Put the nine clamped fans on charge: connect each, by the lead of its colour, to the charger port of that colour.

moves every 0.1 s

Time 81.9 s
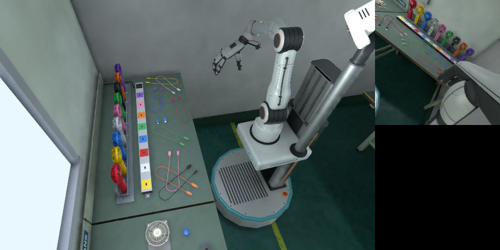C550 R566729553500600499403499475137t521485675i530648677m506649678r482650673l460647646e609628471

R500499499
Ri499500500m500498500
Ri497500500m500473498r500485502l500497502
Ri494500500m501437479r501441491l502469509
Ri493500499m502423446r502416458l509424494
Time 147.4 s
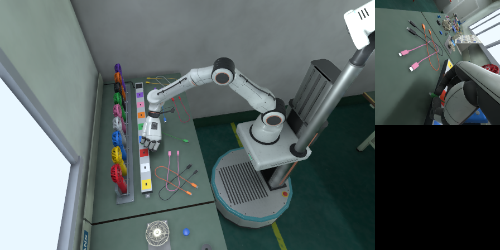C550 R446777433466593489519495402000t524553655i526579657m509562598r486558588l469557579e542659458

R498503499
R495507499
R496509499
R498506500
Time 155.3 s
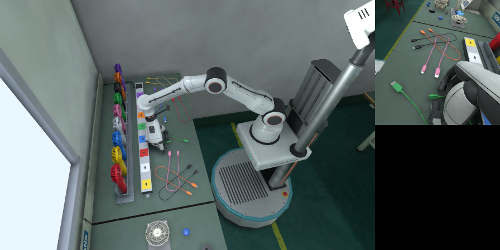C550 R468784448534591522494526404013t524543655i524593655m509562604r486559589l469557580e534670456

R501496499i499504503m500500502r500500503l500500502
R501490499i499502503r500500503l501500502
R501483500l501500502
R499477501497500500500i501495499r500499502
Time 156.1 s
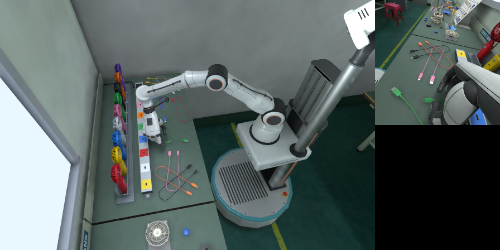C550 R466773447533594510493513401012t524543655i525591657m509562605r486557594l469556585e536669459

hold
hold
hold
hold
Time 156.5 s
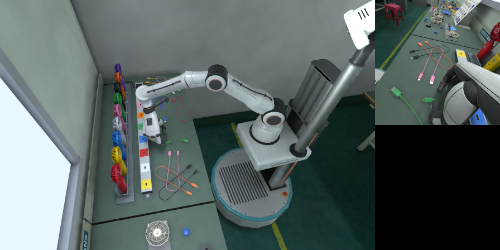C550 R466773447534594510493513401011t524544655i525590656m509562605r486557594l470556584e535669459

hold
hold
hold
hold
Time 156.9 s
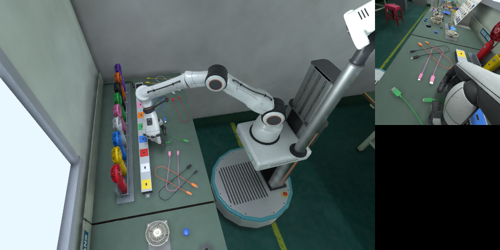C550 R466773447534594510493513401011t524544655i525590656m509562605r486557594l470556584e535669459

hold
hold
hold
hold
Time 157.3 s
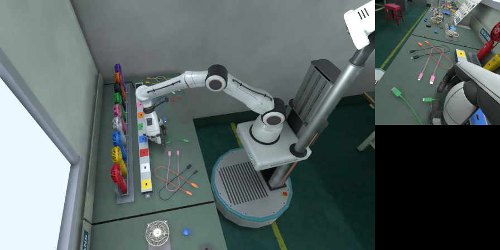C550 R466773447534594510493513401011t524544655i525590656m509562605r486557594l470556584e535669459

hold
hold
R500500499499497500500t500503500i500496500
R500502498497494500500t501505498i501495498m500500499r500500499l500500499
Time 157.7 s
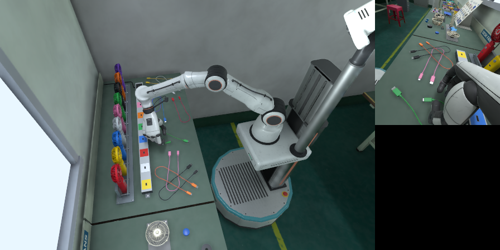C550 R466773447533594510496512401009t524545655i525588656m509562605r486557594l470556584e535670459

R500504497495491499500t500501500i500498500m499500500r499500500l500500501
R500506498493489498500t501503498i501496498m500500499r500500499l500500499
R500508498492488498500t501509496i502490496m500500496r500500496l500500497
R500508498492488498500t500499500i500499500m500500501r500499500l501500500
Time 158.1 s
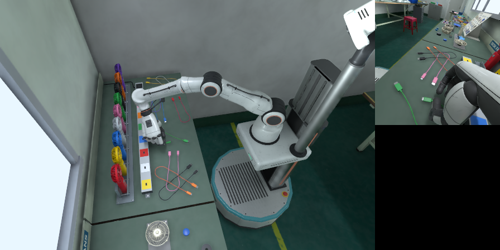C550 R465776446534594505513501401000t525552652i527581653m509562602r486557591l470556582e531679459

R500507498493488498500t500504499i500496499m500500499r500500498l500500499
R501507499495490499500t499495503i498506503m500500503r500500503l500500502
R501507499496493499500i499504502
R501506499497495499500
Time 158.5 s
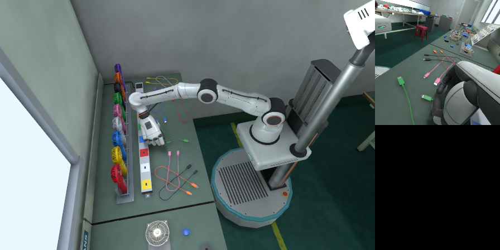C550 R465779445534594503525494403004t524548654i525585656m509561605r486557593l469556584e527690459

hold
hold
hold
R501500500
R502500500
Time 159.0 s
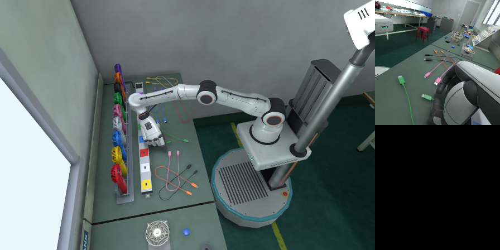C550 R465780445535594503527493404006t524547654i525586656m509561605r486557594l469556584e526692459

R506500498500499500500
R510501496
R512502495500499500500
R512501495501499500500
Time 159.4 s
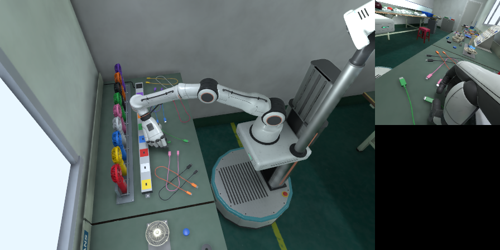C550 R468781444535594503529493404006t524547654i525586656m509561605r486557594l469556584e527688458

R512501495501499500500
R511502495500498500500
R507504498
R503506499500500500500
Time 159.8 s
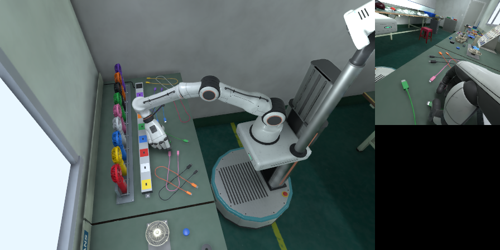C550 R472783442535594505531493405006t524547654i525586656m509561605r486557594l469556584e528684457

R502506498
R502505496
R502505496
R503505496
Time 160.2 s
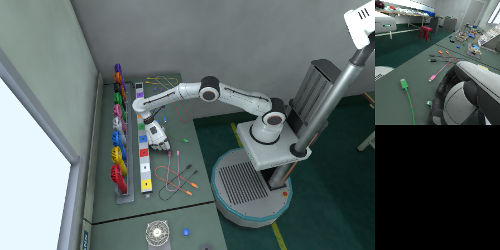C550 R472784441535594505530494405005t526548653i525586656m509561605r486557594l469556584e528684457

Rt498498502
hold
R502498500t498497503
R501492501t497496504
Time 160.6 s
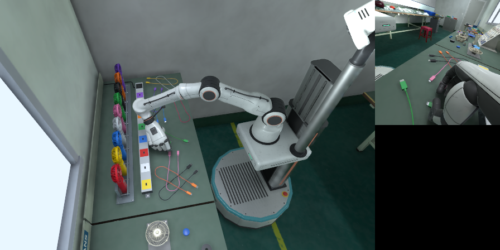C550 R473784441535594505530494405005t525548654i525586656m509561605r486557594l469556584e528683456

R497491503
R492493505t500499500
R490497505t501501499
R490497504
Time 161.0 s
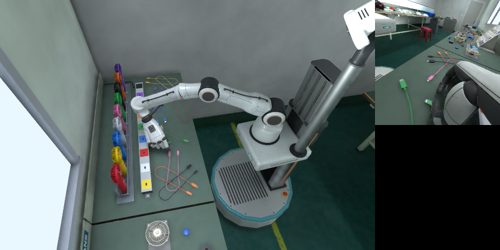C550 R469781442535594505530493405007t524545655i525586656m509561605r486557594l469556584e527687457

R490496504
R491496504
R495499502
hold
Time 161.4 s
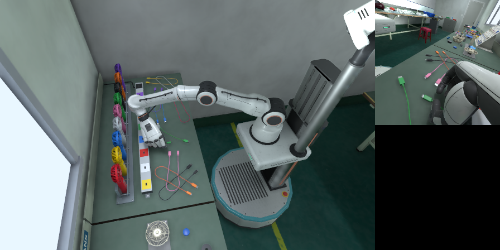C550 R465780444535593504530493405007t524546655i525586656m509561605r486557594l469556584e526693458

hold
hold
R508502503500504501500
R515507505500507501500
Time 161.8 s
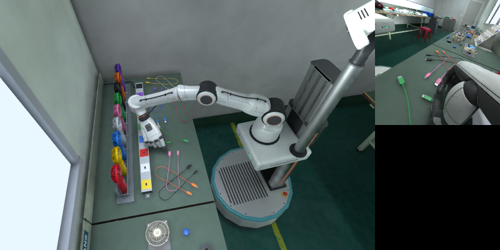C550 R466781444535594504530493405007t524546655i525586656m509561605r486557594l469556584e526690458

R513510505500505501500
R507510502
R503508501
R502505500
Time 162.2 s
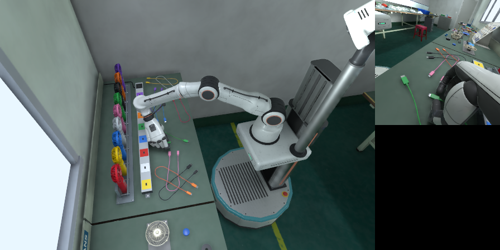C550 R470786445535594502524494403006t524547655i525586656m509561605r486557594l469556584e528686460

hold
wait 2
Rt499502500i500497500
Rt500504500i501495500
hold
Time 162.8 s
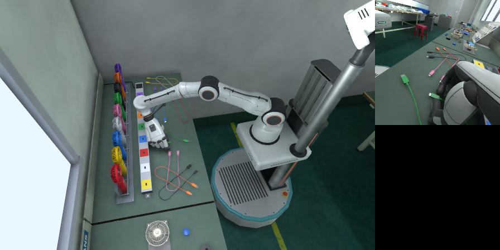C550 R470786446534594503524494403004t525548654i525584657m509561605r486557594l469556584e528686460

Rt500503501i501495500
Rt499502501i500495500
Rt499502501i500495500
Rt500499500i500499499
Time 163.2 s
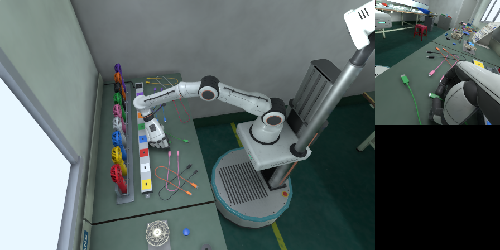C550 R470786446534594503524494403000t525550655i526580657m509561605r486557594l469556584e528686460

Rt500500499m500500497r500500497l501500498
Rm500500496r500500496l501500497
R501497500t499502500i500498500m500500496r500500496l501500496
R501493500m500500496r500501497l500501497
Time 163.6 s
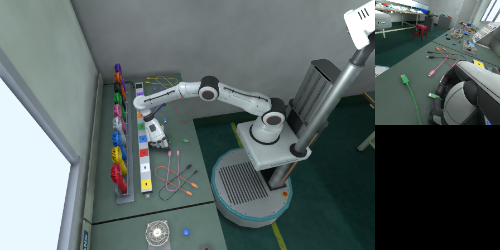C550 R470786445534594502524494403000t525550654i526580656m509561602r486557590l470556581e528686460

R501488500t500502500r500501497
R502485499t500502499i500498499
R501489499
hold
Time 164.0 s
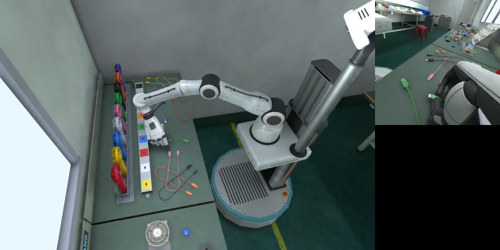C550 R470781445534594502524494403000t524551654i526579657m509562599r486558588l470557579e529683460

hold
hold
R497491499500501502500
R493483497499501506500
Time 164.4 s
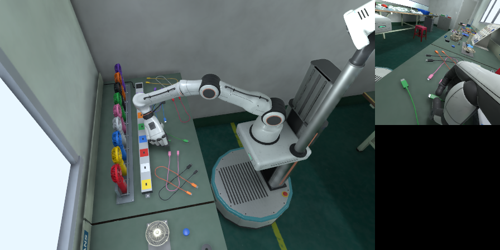C550 R469780445534594502523494403000t524551654i526579657m509562599r486558588l470557579e529682460

R489481495498501511500
R488486494497502515500
R486490494496502518500
R485492494496502519500
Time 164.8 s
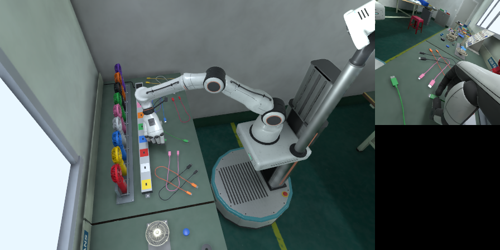C550 R462774442513599497522494403000t524551654i526579657m509562599r486558588l470557579e535671459

R485493493497502518500
R485495493497502518500
R484497493496502518500
R484499494496502518500
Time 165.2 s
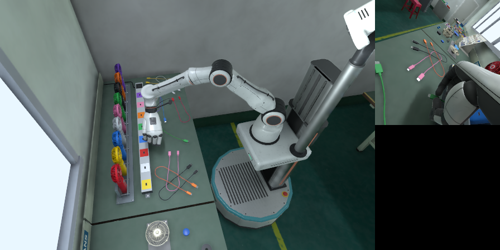C550 R454772439486599492520495402000t524551654i526579657m509562599r486558588l470557579e540662459

R486502494497502516500
R489505494498502514500
R491508495498501509500
R494510497499500505500
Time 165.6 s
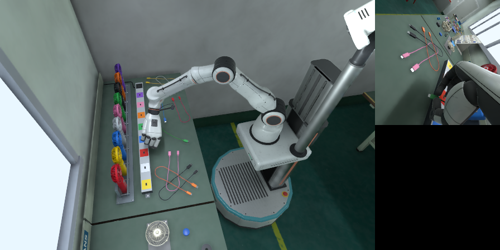C550 R447774436467594489519495402000t524551654i526579657m509562599r486558588l470557579e543659459

R497507499
R500502499
Rt501503499
hold
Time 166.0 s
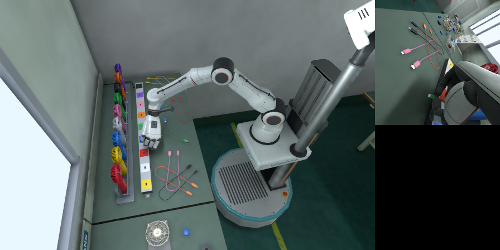C550 R446777436466593489519495402000t524551654i526579657m509562599r486558588l470557579e542660459

hold
R498503498
R496507497
R497509497
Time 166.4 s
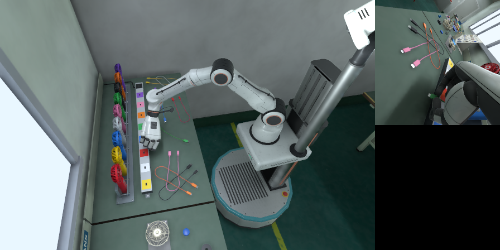C550 R445778435466593489519495402000t525551654i526579657m509562599r486558588l470557579e541661459

R498507499
R499505500
R500503500
R500503500
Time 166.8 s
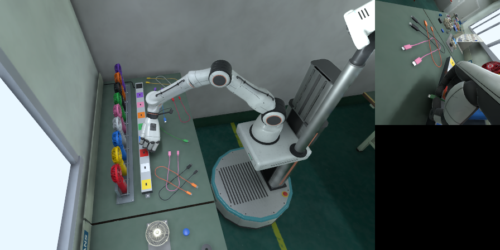C550 R444781435466593489519495402000t525551654i526579657m509562599r486558588l470557579e539663459

R499504500
hold
R500502500
hold
hold
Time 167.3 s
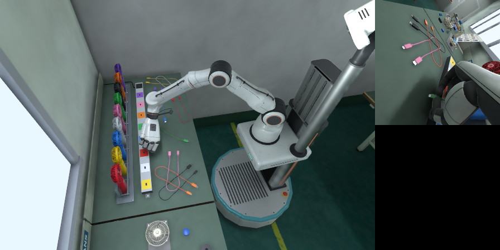C550 R444781435466593489519495402000t525551654i526579656m509562599r486558588l470557579e539664459

R500503500t500501500i500499500
R500504500t501500500i500499500
R499506500t500499500i500501500
R499507500t500498500i500502500
